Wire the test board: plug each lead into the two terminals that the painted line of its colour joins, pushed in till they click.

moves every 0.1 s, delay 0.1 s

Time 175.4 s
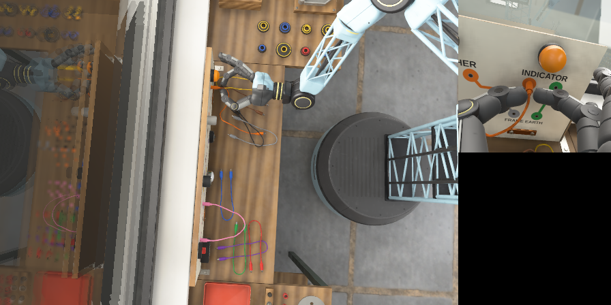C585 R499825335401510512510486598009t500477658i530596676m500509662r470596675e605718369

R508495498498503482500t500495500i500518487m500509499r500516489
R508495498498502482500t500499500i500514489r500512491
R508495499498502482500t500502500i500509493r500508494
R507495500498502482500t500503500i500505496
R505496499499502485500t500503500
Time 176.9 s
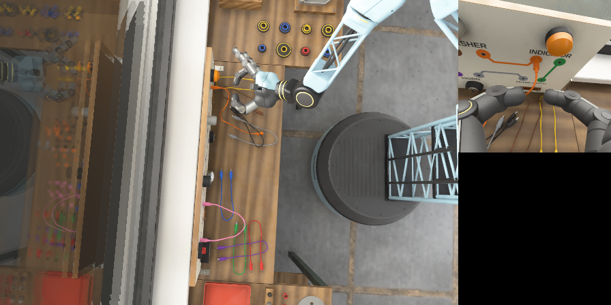C585 R510823330420557515510487599024t500475658i530624657m500523660r470623658e601681360

R538501461497500495500
R538501461497499495500
R539501461496499495500
R539501461496499495500
R538501461496499495500
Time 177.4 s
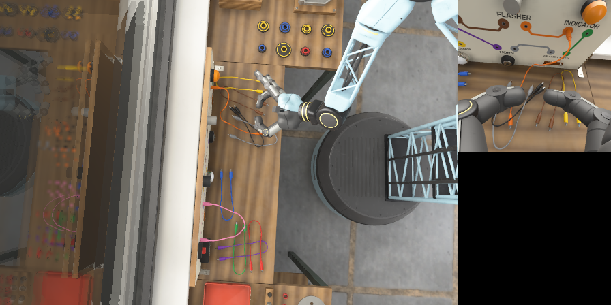C585 R531823310425565511508492599024t500475658i530624657m500523660r470623658e599678356

R538501461497499494500
R538501461497499494500
R537501462497499495500
R532501468497499496500
R524501476498499496500
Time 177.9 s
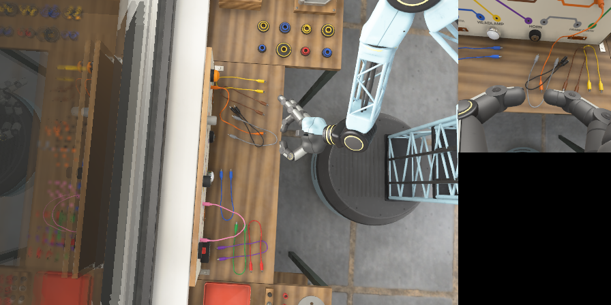C585 R551824289431572506506497600024t500475658i530624657m500523660r470623658e594679351

R513500487
R504500495
R500500499499500500500
hold
hold
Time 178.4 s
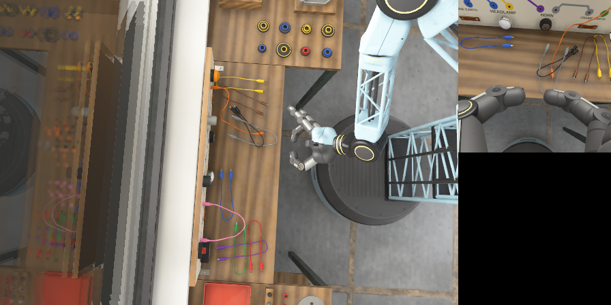C585 R558824283433574504505499600024t500475658i530624657m500523660r470623658e592681349

R494502490501506501500e488512491
R488505480502512501500
R483508471502516502500
R481508467503518502500
R482508466503519502500
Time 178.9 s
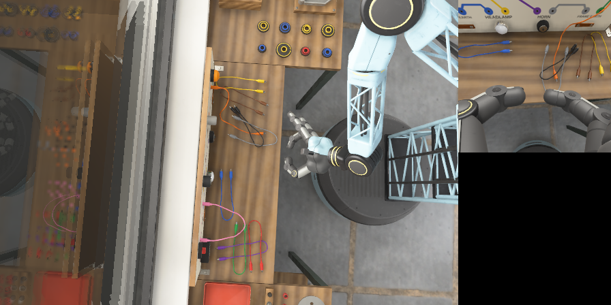C585 R553826276433573514519498598024t500475658i530624657m500523660r470623658e584688341

R481508465504520502500
R481509465504520502500
R481509465504520502500e478538454
R481508466504519502500e482537454
R481508466504519501500
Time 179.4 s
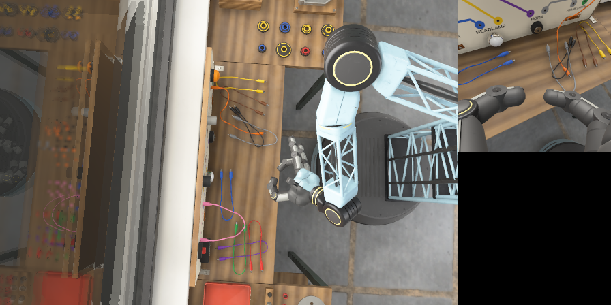C585 R544830258441570541553494585024t500475658i530624657m500523660r470623658e569707316

R481508466504519501500
R481509466504519501500e489522446
R481509466503519501500e491513441
R480509467503519500500e493505436
R478513473503517500500e497508444
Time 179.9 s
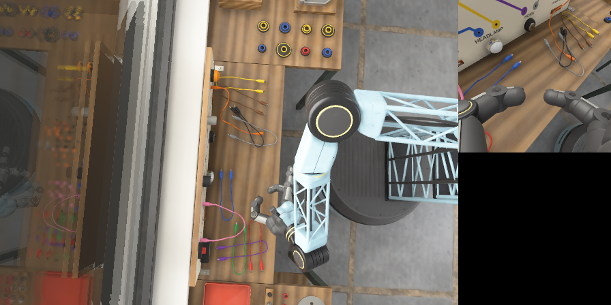C585 R534834241459565564579490560024t500475658i530624657m500523660r470623658e563720288

R474518483503515500500e500518457
R473527506501509500500e502523484
R474535526500503500500
R473534537
R475535537
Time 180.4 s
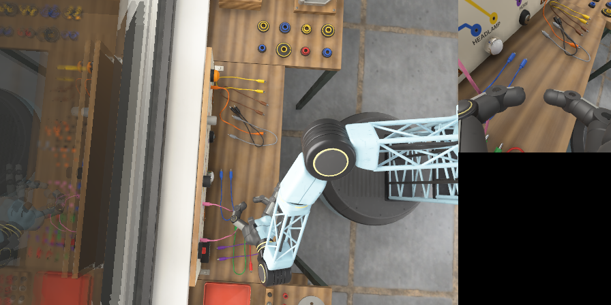C585 R522846238476562575591487540024t500475658i530624657m500523660r470623658e563729271

R478530530
R483523523
R491513514
hold
hold
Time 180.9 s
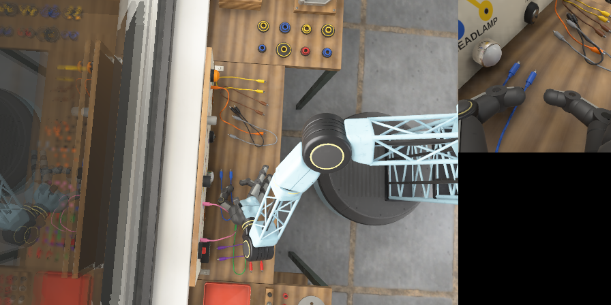C585 R511860251475562574590487541024t500475658i530624657m500523660r470623658e564737275

hold
hold
R496504508497500499500
R493508516494500499500
R492511520493500499500
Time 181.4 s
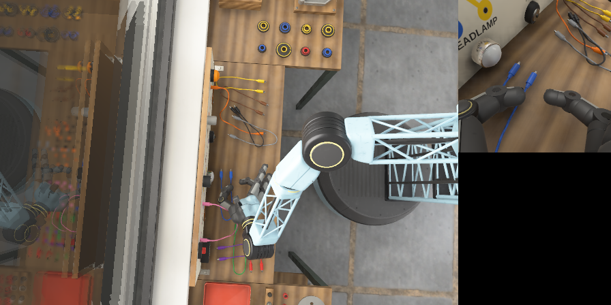C585 R511861252475563573590488542024t500475658i530624657m500523660r470623658e564737277

R493513517494500499500
R495513510496500499500
R498511505498500499500
R500506501
Rr500498501
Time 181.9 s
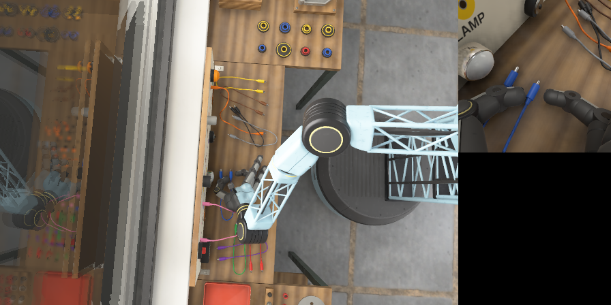C585 R508867259477570568590489542024t500475658i530624657m500523660r470624658e565739285

Rt500502500m500497500r500501499
Rt500504500m500495500r500501499
hold
R501503501t500504500m500495500
R501503501t500504500m500495500
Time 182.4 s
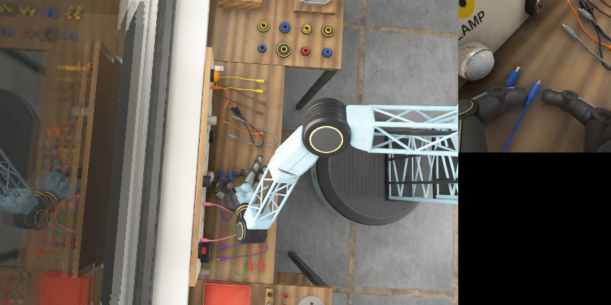C585 R508867259477570567590489542019t500477658i530624657m500519660r470624657e565739285

Rm500495500
Rt500504500m500495500
Rt500504500m500495500
Rt500504500m500495500
Rt500500499m500499499
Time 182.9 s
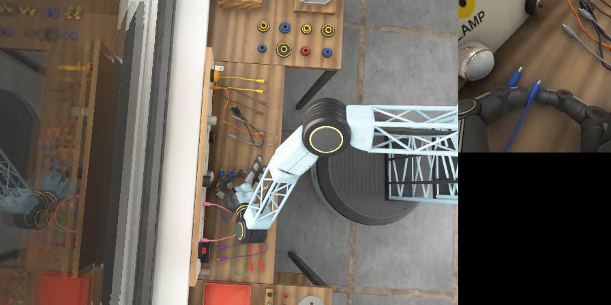C585 R507867259477570567590489542009t500481658i530624657m500512660r470624657e565739285

Rt500503498i500498502m500495497r500499501
Rt500504498i500496504m500495497r500498502
R501498500m500495498r500497503
R501490500500500501500m500495498r500496503
R501483501t500504498m500494497r500496503e498489507
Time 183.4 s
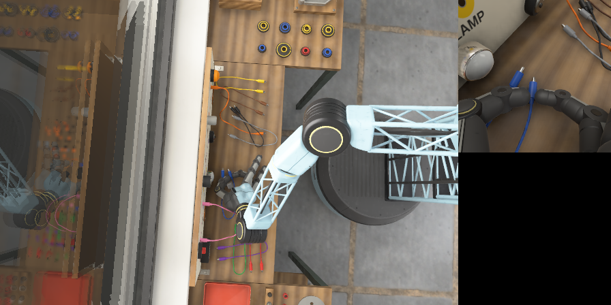C585 R508867259477570567590489542005t500482657i530621660m500510660r470624658e565738285

R500481501t500505498i500498501m500492496r500497502e499488510
R500486500i500497502r500493505
R500493499t500506497i500495504m500491495r500492506
Rt500507497i500492506m500490495r500492506
Rm500489494r500492505
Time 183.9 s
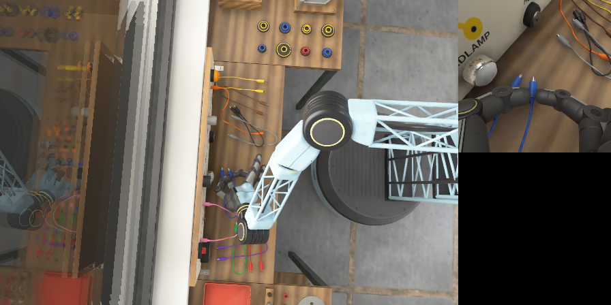C585 R508860259477570567590490542004t500483658i530618663m500510660r470615664e564734289

Rt500508496i500493505m500488493r500492505
R504494496i500494504m500487493r500492505
R510484487t500509495i500494504m500486492r500492504
R517473478i500495503r500493504
R522466473t500510495i500496502m500485491r500494503
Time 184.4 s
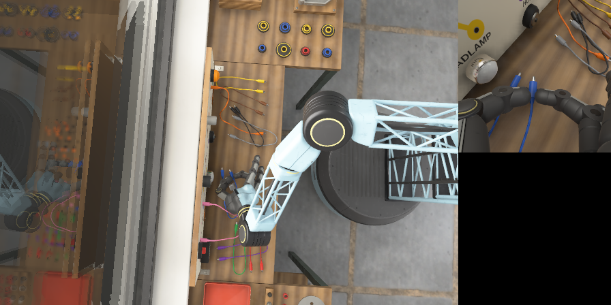C585 R510857257476570567590490542004t500483658i530607670m500510660r470603672e564731288

R524463471t500510494m500484490
R524462470t500511494i500497501r500499501
R525462470m500483489r500501499
R525462470t500512493m500482489r500503498
R520462475502498501500i500501499m500481488r500504498e498480489
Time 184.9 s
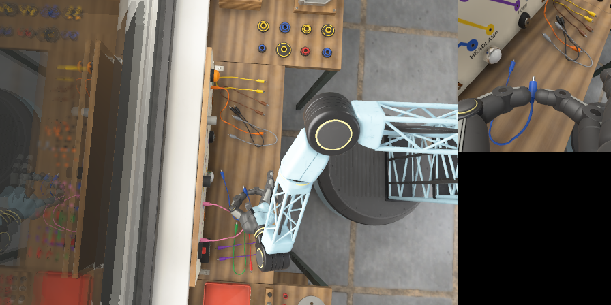C585 R522838242476570567590490543004t500483659i530602673m500510661r470599675e562719284

R512461482505493502500t500513493i500502499m500480488r500505498e500477489
R503465492507489504500t500513492m500480487
R496469500508486506500i500502499m500479486
R492471505508485507500t500514491i500499500m500478485r500499500
R491474507507485507500t500513492i500496502m500480487r500496502
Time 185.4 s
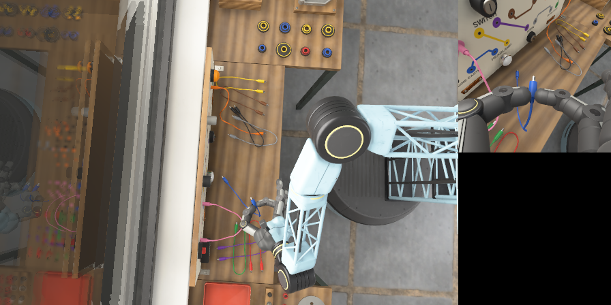C585 R527818234462563568583492555004t500483659i530603672m500510661r470604672e562705279

R491474506507485507500t500510494i500493504m500485491r500494503
R491474505507485508500i500493503r500493503
R491474506507485509500e503476501
R491473506506485509500i500497501r500496502
R490473507505485509500
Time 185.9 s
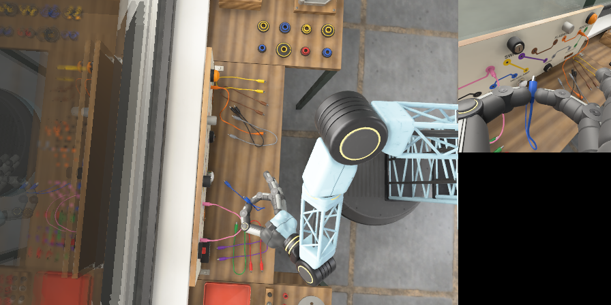C585 R521804237436547560566494575004t500483659i530595675m500510661r470596675e564691278

R491475506505485510500
R491473505504485510500m500484490
R491473506504485510500t500511493m500483489
R491473507503485510500t500510494m500484490
R491473506502485511500
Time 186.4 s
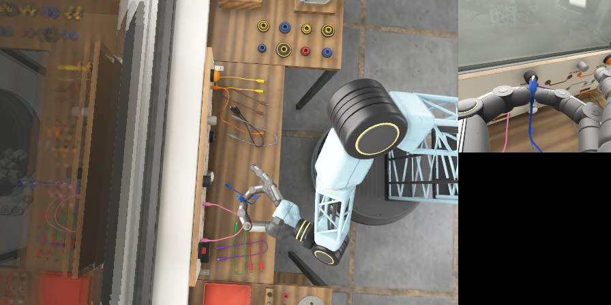C585 R516789240414530542543497590004t500483659i530595676m500510661r470595676e568677280

R490473506502485511500
R490473506502484511500t500512493m500482488
R491476505501486510500t500514492m500479486
R493480505500489508500t500516490m500476483
R496487507500493505500t500515490i500499501m500477484r500499500
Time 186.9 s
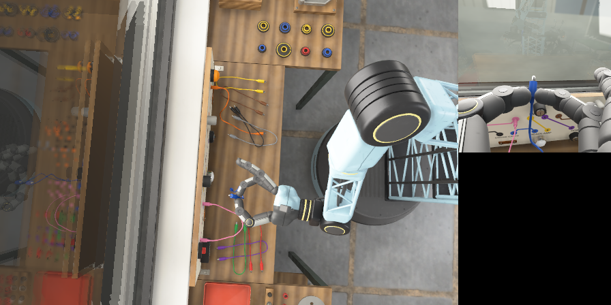C585 R510775242402512517517499599004t500483659i530595676m500510661r470595676e572666285

R501495513500497503500t500512492i500496502m500482488r500496501
R506500520t500510494i500497501m500484490r500498501
R507502526i500499500
R507502527i500501499r500502500
R507502526
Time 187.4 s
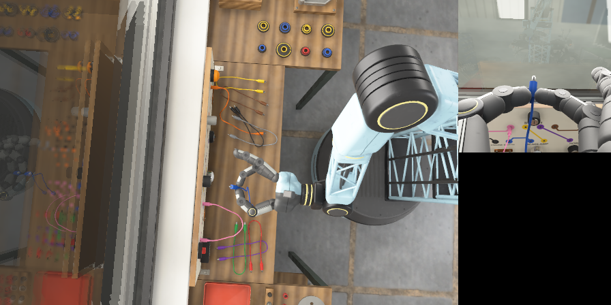C585 R511772250401507511511500599004t500483659i530592677m500510661r470592677e574663291

R506501525
R506501524
R507501526
R507502527
R508505521500500499500
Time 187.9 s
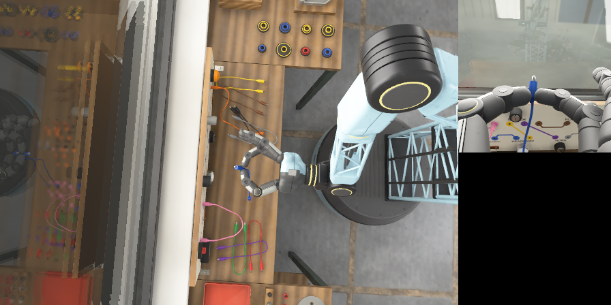C585 R514773264401506511511500599004t500483659i530593676m500510661r470594677e576661299

R510510510499500497500
R512516491499501495500
R514522471499501493500
R514526457499501492500t500511493i500501500m500483489r500501499
R514528452499502491500t500510494m500484490
